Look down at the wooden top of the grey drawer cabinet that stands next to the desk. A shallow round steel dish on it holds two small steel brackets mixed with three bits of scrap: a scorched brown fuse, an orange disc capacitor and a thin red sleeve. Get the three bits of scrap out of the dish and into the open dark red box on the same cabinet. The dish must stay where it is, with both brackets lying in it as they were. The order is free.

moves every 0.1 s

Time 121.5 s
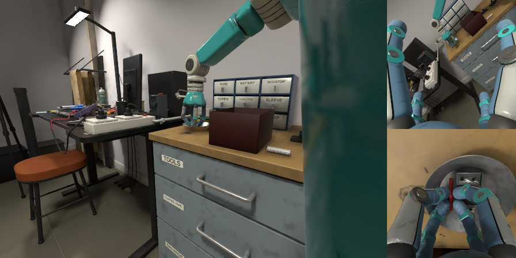C512 R500527403493600500599507514011t500488623i512500623m500512624r487500623e546446351 L415470258568506573573498432126t500573623i573500623m500427623r427500623e399519174 E448512

hold
hold
Rt500505500i496500500m500495500r505500500
hold
Rt500505500i495500500m500494500r505500500
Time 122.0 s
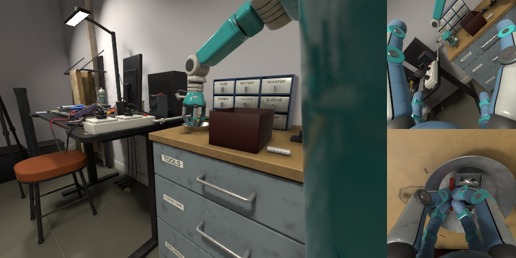C512 R500528403493600500599507514004t500492623i509500623m500509624r490500624e546446351 L415470258568506573573498432126t500573623i573500623m500427623r427500623e399519174 E448512

Rt500505500i495500500m500494500r506500500
Rt500501500i495500500m500494499r506500499
Rt500502499i497500499m500497498r504500498
Rt500506496i492500495m500491494r509500494
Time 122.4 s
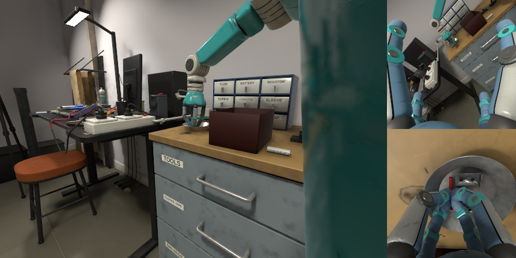C512 R499527403493600500599507514001t500493624i508500624m500507624r492500624e546446351 L415470258568506573573498432126t500573623i573500623m500427623r427500623e399519174 E448512

Rt500508496i491500494m500489494r510500494
Ri490500494m500489494r511500494
Rt500508495i489500493m500488493r512500493
Rt500509495i487500492m500486492r513500492
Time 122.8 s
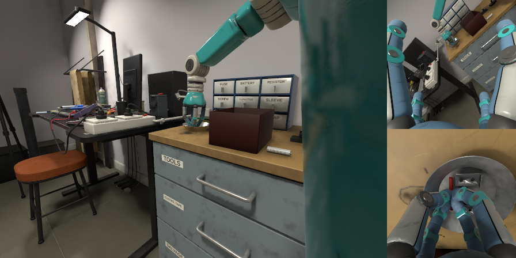C512 R500527403493600500599507514000t500493623i508500624m500507624r492500624e546446351 L415470258568506573573498432126t500573623i573500623m500427623r427500623e399519174 E448512

Rt500510494i486500491m500485491r515500491
Rt500511494i485500491m500484490r516500490
R501497500t500512493i484500490m500483489r517500489
R501493500i483500489m500482488r518500488
R502488498501500500500
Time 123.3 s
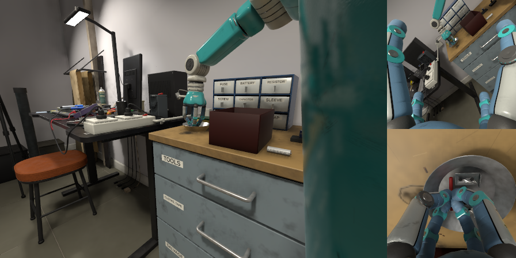C512 R500527403493600500599507514000t500493623i508500623m500506624r493500623e547446351 L415470258568506573573498432126t500573623i573500623m500427623r427500623e399519174 E448512

R504485494502500500500
R508479490503501500500
R513470486505501500500
R516462481506500500500
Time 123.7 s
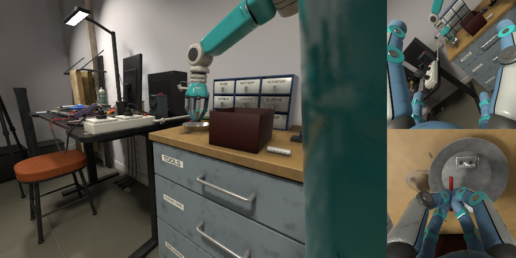C512 R503518400493600504599506513000t500493623i508500623m500506623r493500623e555439349 L415470258568506573573498432126t500573623i573500623m500427623r427500623e399519174 E448512

R518459478507500499500e546487488
R520462476507500499500
R523468473507500499500
R526477470507500500500
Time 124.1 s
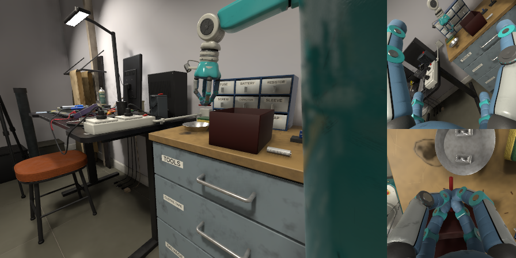C512 R512503390494599514599504514000t500493623i508500623m500506623r493500623e576438345 L415470258568506573573498432126t500573623i573500623m500427623r427500623e399519174 E448512

R526488468506500500500
R526495467506500500500e538572507
R529499466507501499500e531566499
R532503465507502499500e525553492
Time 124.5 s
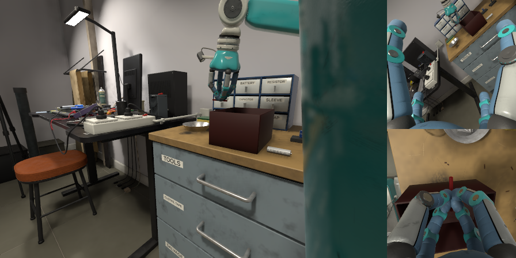C512 R523500376494597524599503514000t500493623i508500623m500506623r493500623e595466347 L415470258568506573573498432126t500573623i573500623m500427623r427500623e399519174 E448512

R526512472505501499500e523533487
R517521481503500499500e518520487
R509531490e514515490
R503537496e508515492
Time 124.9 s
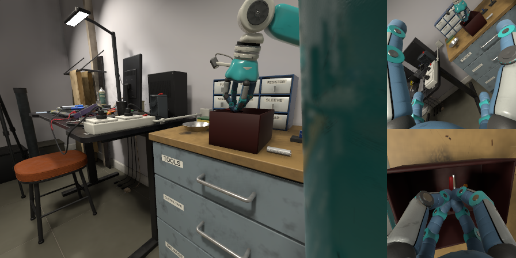C512 R531509368494595529599502514000t500493623i508500623m500506623r493500623e603478342 L415470258568506573573498432126t500573623i573500623m500427623r427500623e399519174 E448512

R501538499e506511494
R499533500e504509496
R500524500e503511497
R500515500e502513498
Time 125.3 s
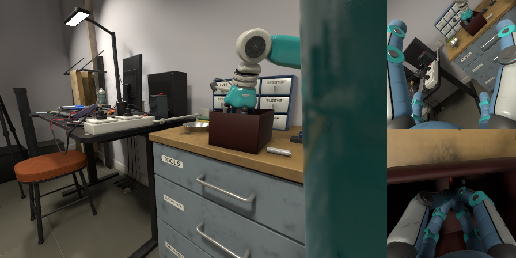C512 R531523368495596529599501514000t500493623i508500623m500506623r493500623e604483340 L415470258568506573573498432126t500573623i573500623m500427623r427500623e399519174 E448512

R500507499
hold
hold
Rr517500489
R501497500t500510494i486500491m500486491r514500491
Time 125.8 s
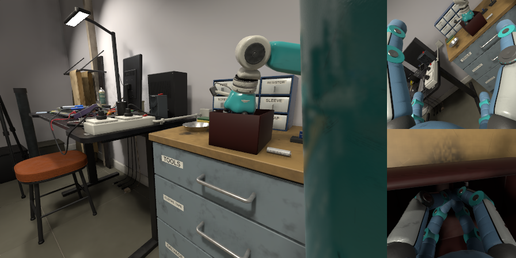C512 R531526367495596529599501514000t500493623i508500623m500506623r493500623e604485340 L415470258568506573573498432126t500573623i573500623m500427623r427500623e399519174 E448512

R501495500t500501497i496500496m500496496r504500496
R501491500t500492499i507500499m500508499r493500499
R500485500t500489500i510500500m500511500r490500500
R500475500i510500501m500512500r489500500
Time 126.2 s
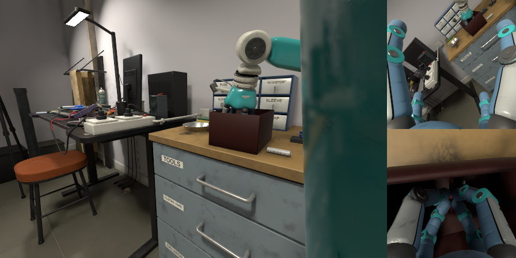C512 R531522367495596529599501514011t500487622i512500622m500511622r488500622e604484341 L415470258568506573573498432126t500573623i573500623m500427623r427500623e399519174 E448512

R501466499i506500501m500507501r493500501
R502460498r497500501
R503458495e498476502 Le499500500
R504459489e500470499
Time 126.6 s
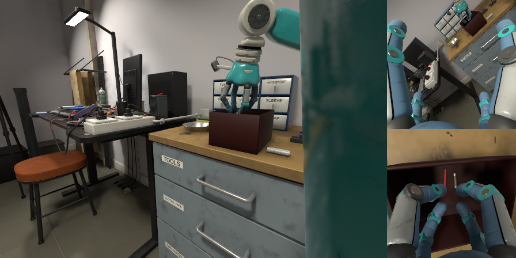C512 R532506367494596529599502514023t500482623i518500623m500518623r482500623e603478342 L415470258568506573573498432126t500573623i573500623m500427623r427500623e399519173 E448512

R505462482r501500500e502475497
R507468477500501500500m500499500e502481496
R507475475e504485495
R505482479e505485494
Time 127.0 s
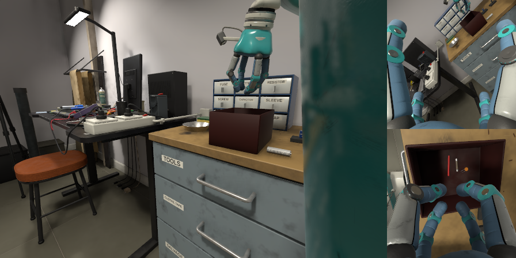C512 R534492358494596529599502513022t500482623i518500623m500518623r482500623e604469340 L415470258568506573573498432126t500573623i573500623m500427623r427500623e399519174 E448512

R504488486e504487494
Re502491496
R501497498
hold
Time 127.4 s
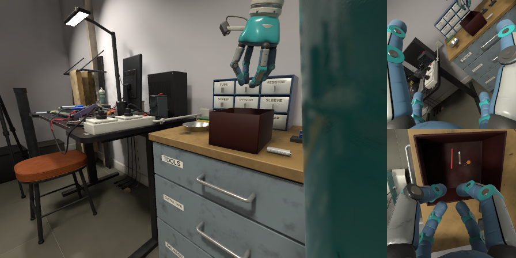C512 R535489354494596529599502513022t500482623i518500623m500517623r482500623e605465339 L415470258568506573573498432126t500573623i573500623m500427623r427500623e399519174 E448512

hold
hold
hold
hold
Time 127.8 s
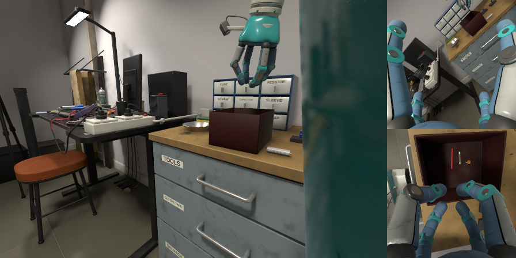C512 R535489354494596528599502513022t500482623i518500623m500517623r482500623e605465339 L415470258568506573573498432126t500573623i573500623m500427623r427500623e399519174 E448512

hold
hold
hold
hold
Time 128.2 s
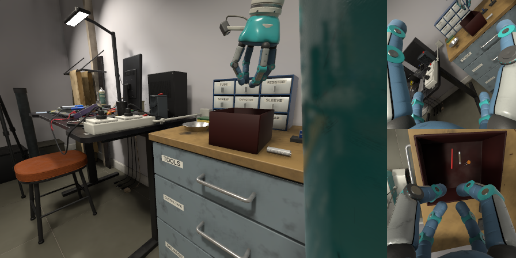C512 R535489354494596528599502513022t500482623i518500623m500517623r482500623e605465339 L415470258568506573573498432126t500573623i573500623m500427623r427500623e399519174 E448512

done
